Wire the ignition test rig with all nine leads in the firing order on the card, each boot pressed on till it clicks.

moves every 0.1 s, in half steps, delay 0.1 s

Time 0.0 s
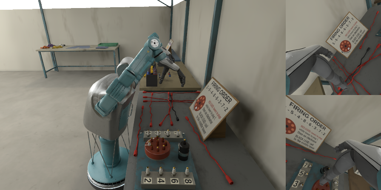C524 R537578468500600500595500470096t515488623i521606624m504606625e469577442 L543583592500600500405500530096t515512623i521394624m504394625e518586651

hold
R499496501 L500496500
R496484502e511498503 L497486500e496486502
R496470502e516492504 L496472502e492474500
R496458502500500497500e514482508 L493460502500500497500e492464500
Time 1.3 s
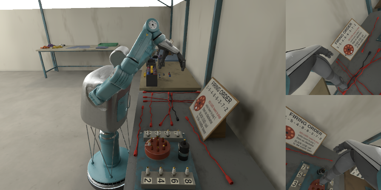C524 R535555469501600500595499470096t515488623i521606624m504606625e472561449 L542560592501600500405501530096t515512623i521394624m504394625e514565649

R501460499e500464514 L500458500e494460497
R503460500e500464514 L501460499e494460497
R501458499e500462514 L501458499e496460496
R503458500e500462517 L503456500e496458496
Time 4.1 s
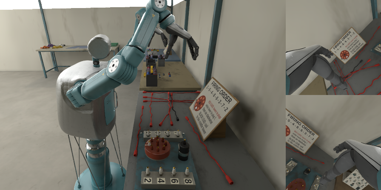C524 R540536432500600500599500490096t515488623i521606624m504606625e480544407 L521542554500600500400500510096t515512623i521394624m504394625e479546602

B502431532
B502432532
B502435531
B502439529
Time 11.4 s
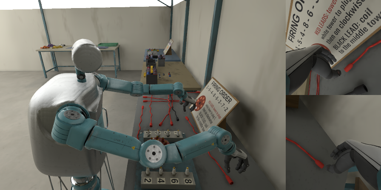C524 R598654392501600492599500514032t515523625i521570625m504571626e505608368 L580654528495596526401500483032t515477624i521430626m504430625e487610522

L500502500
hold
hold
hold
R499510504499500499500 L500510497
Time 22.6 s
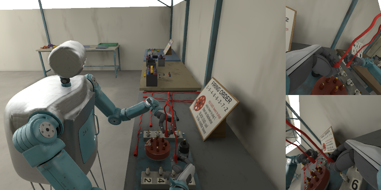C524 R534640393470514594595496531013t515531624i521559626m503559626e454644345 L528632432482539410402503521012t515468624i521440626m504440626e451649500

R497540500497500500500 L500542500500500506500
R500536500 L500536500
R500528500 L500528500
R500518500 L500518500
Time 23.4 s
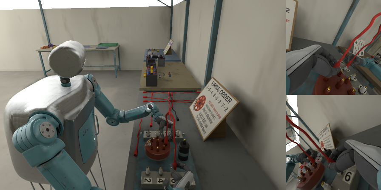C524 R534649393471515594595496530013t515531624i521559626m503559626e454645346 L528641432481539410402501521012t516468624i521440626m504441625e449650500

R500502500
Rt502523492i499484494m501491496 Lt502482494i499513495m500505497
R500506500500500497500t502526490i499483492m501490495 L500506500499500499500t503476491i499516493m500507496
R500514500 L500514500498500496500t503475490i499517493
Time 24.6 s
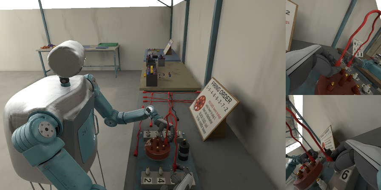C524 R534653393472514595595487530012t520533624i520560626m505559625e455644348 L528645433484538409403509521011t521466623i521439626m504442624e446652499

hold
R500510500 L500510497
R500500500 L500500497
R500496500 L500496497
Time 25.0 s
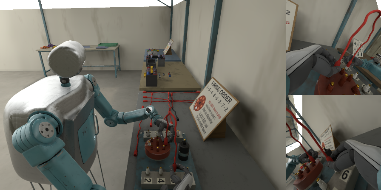C524 R534652393472515595595488530012t519533624i520560626m505559625e454645348 L528645433483538409403508521011t520467623i521439626m504442624e446652499

R500496500t499525490 L500496497
R500496500 L500496497
Lt500476491i500518493
hold
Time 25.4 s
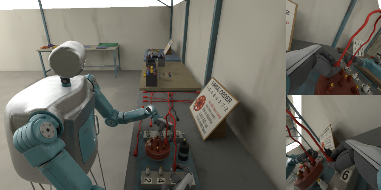C524 R534652393472516595595489530012t518532624i519560626m505559625e454645348 L528644433483539409403508521011t519467624i521440626m504442624e446651500

hold
Rt500513496i501490497m500495498 Lt500487496i499509497m500503499
R500500500t501500500i501500500m500499500 L499500499t500499500i499500500m500501500
Rt500499500i500501500m500501500 Lt500501500i499499500m500499500
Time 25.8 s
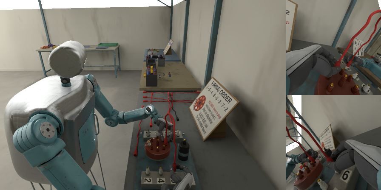C524 R534652393472516595595489530014t518531625i520560626m505559626e454645348 L528644433483539409403508521012t519468624i521439626m504442625e446651500

R499500499t500499500i499502500m500502500 Lt500501500i499498500m500498500
R501498493t500499500i499502500m500502500 L502496504t500502500i500498500m500498500
R502496486t500498500i499503500m500503500 L503494514t500502500i500498500m500497500
R506492476t499494500i500507500m500508500 L506490525t498507500i500493499m500492500
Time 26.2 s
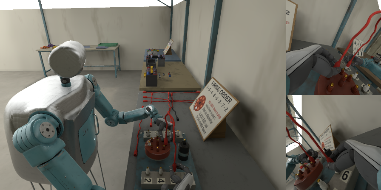C524 R534651392472515595595489530018t518529625i519563626m505562626e454644347 L528644434483539409403508522017t519470624i521436626m504439625e446651500

R510488469t498495500i501506500 L507486534t498505500i500494499
R510474469i502504500 L508470532t497503500i500496500
R508458474t498499500 L508450527m500498500e517488511
R504432484m499500500 L505424515
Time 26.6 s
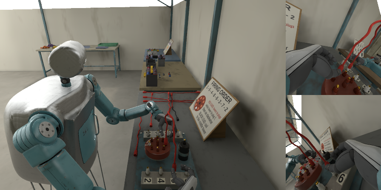C524 R536646386472515595595489530029t516525625i521569626m505569626e456642344 L530637440483539409403508521029t516475624i521430626m504432625e449649504

R503412491 L500406506
R501400499 L500394503
R500396500 L500390500
R500394500 L500390500
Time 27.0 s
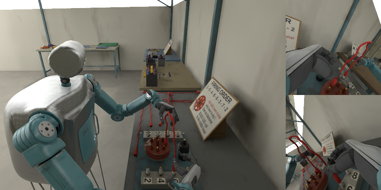C524 R536625385472516595595489530030t515524625i521569626m504569626e458639340 L530616441483539409403508521029t516475624i521431626m504432625e458643506

R500394500 L500390500
R500394500 L500390500
R500394500 L500390500
R500394500 L500394500
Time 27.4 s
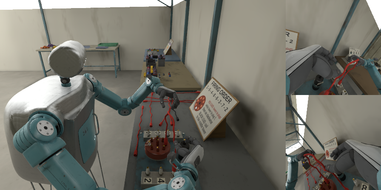C524 R536603385472516595595489530030t515524625i521569626m504569626e463633337 L530593441483539409403508521029t516475624i521431626m504432625e470632508

R500394500 L500400500
R499396499 L500422500
R499404499 L500446500
R500426500 L500474500
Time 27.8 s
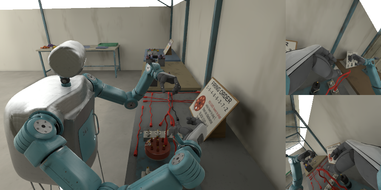C524 R536581385472516595595489530030t515524625i521569626m504569626e471623335 L530576441483539409403507521029t516475624i521431626m504432625e478621508

R501450501 L500490500
R500474500
hold
hold
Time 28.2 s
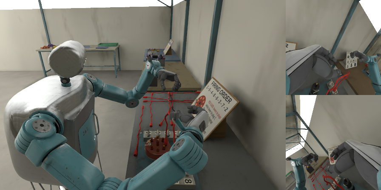C524 R536574385472515595595489530030t515524625i521569626m504569626e473619335 L530575441483539409403508521029t516475624i521431626m504432625e479620507

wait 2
B500504500
B499511499
B497519497
B496527496
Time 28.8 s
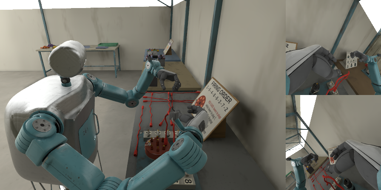C524 R536574387472515595595489530030t515524625i521569626m504569626e472619339 L530575443483539409403508522029t516475624i521431626m504432625e479620511

B495534495
B494541494
B493547494
B493552493
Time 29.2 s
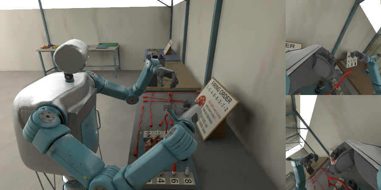C524 R534574401474515595595489528030t515524625i521569626m504569626e469619355 L528575457481539410403508523029t516475624i521431626m504432625e478620527

R500500503 B492557492
B492561491
B491565491
B491568491
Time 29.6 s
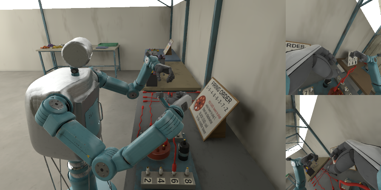C524 R531574423476515596596489526030t515524625i521569626m504569626e465619380 L526575480479539410404508526029t516475624i521431626m504432625e479620552

B490569490
B490570490
B490570490
B491570490
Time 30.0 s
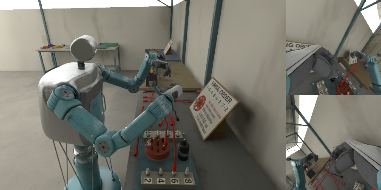C524 R527574450479515597597489523030t515524625i521569626m504569626e460619408 L525575506477539411404508528029t516475624i521431626m504432625e479620580

B491568490
B491565491
B491561492
B492557492
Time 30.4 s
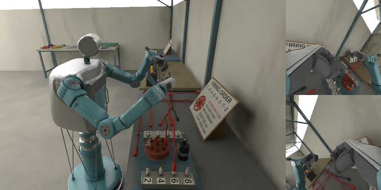C524 R526574476482515597597489520030t515524625i521569626m504569626e457619435 L525575532474539412405508531029t516475624i521431626m504432625e481620606

B493553492
B494547493
B494541495
B495534496
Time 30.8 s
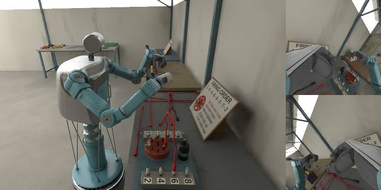C524 R525574496484515597598489518030t515524625i521569626m504569626e455619455 L525575552472539412406508533029t516475624i521431626m504432625e483620626

L500500497 B496527496
B497519497
B498511498
hold
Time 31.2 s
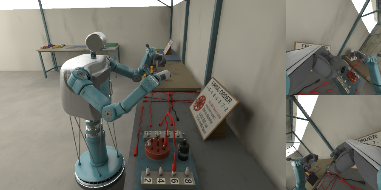C524 R524574505485515598598489517030t515524625i521569626m504569626e455619464 L525575561471539412406508534029t516475624i521431626m504432625e484620634

hold
hold
hold
hold
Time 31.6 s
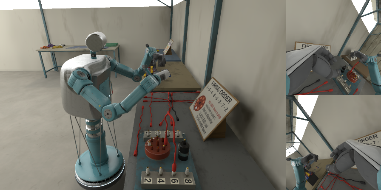C524 R524574505485515598598489517030t515524625i521569626m504569626e455619464 L525575561471539412406508534029t516475624i521431626m504432625e484620634

hold
hold
R509504503490502499500t500499500i500501500m500501500 L514506529508498497500i500502499m501499500
R517510505480504498500 L527512562518496495500m501500500
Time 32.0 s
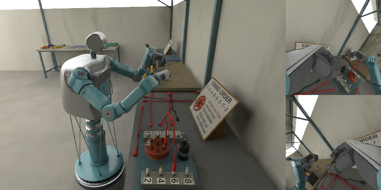C524 R525575505485518597598489517030t515524625i521569626m504569626e455619463 L526575563472541413406508534028t516475624i521431626m504432625e484620635

R524520506472506498500 L536518584525494494500i500501500
R526528508469508498500 L538526588527494492500
R529534508469508498500 L539534592529494492500
R527538509466508498500 L541538594531492491500
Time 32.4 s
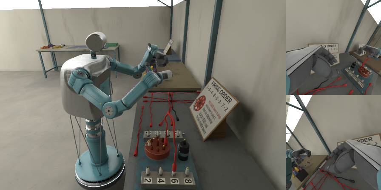C524 R530581506490538592599491514031t515523625i521570626m504570626e457614462 L534581582478558422405506531028t516475624i521432626m505432625e483614646

R527542509466508498500 L541544594532492492500
R527546509465508497500 L541548591532492492500t500499500m500500501
R527552509463508498500 L539552589534494493500
R527554509463508498500 L539556587535494492500
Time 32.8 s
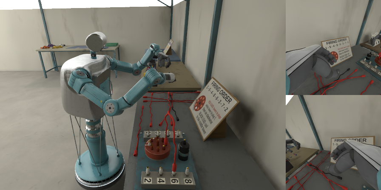C524 R536592508496560580599493511032t515523625i521570626m504570626e458611462 L543592602486576436404505527027t516474624i521432626m505432625e480610655

R526558511463508498500 L538560585535492492500
R526562511462508500500 L538564582535492492500
R523564511462508500500 L536566578535492492500
R523568511462506500500 L535570574537492493500
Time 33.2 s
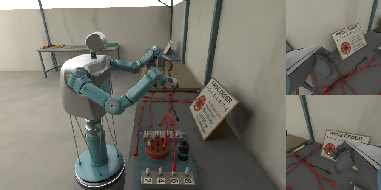C524 R542605509500580560600495507032t515523625i521570626m504570626e460610464 L551606620493590457403504524027t516474624i521432626m505432626e477609661

R523572511460506501500 L533574573537492493500
R523574511460508501500 L532578568537494493500
R520578511460508501500 L529580563538494495500
R517580511460506501500 L527580556538492495500
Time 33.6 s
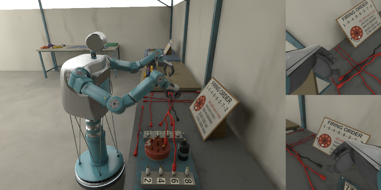C524 R546622510502594535600497503032t515523625i521570626m504570626e461611468 L558622636498598482402502520027t516474624i521432626m505432626e474610664

R517582511460506501500 L524582550537492496500
R516584509462506502500 L521584545535494495500
R513586510462506502500 L518586536535494495500
R510584510465504502500 L513586527535494495500
